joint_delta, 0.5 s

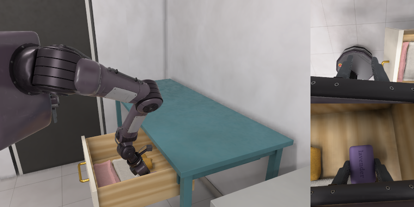R joints 65 25 -125 71 -44 -40 8, 492 -262 676, 36 -38 -85, -72 -69 0, 51. L joints 101 55 -117 112 -71 -1 1, 429 248 927, 0 0 -100, 58 -82 0, 40. Torso joints 777. Base. Camera -326 -630 1383, 87 35 -35, 37 -93 -3

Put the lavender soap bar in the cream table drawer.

R451479512399560532431522 B500500500
